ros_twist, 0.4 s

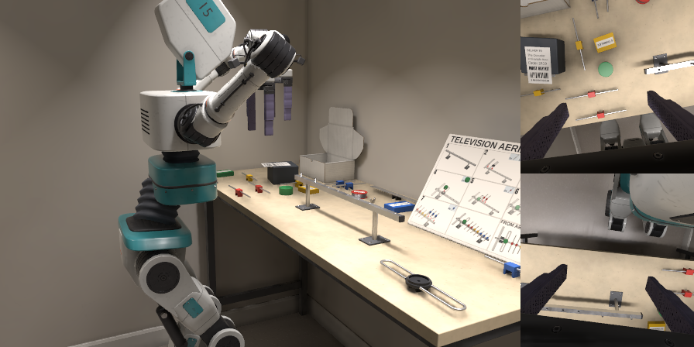R 248 -178 289, 0 0 -100, 0 100 0, 128. L 432 88 300, 0 0 -100, 0 -100 0, 128. Base. Camera -271 -1489 452, 36 91 -21, 93 -37 -1

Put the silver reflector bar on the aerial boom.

right_twist: {linear: {x: 0.001, y: 0.001, z: 0.000}, angular: {x: 0.00, y: 0.00, z: 0.00}}
right_gripper: {position: 0.128}
left_twist: {linear: {x: -0.001, y: 0.002, z: 0.000}, angular: {x: 0.00, y: 0.00, z: 0.00}}
left_gripper: {position: 0.128}
cmd_vel: {linear: {x: 0.035, y: 0.005}, angular: {z: 0.562}}
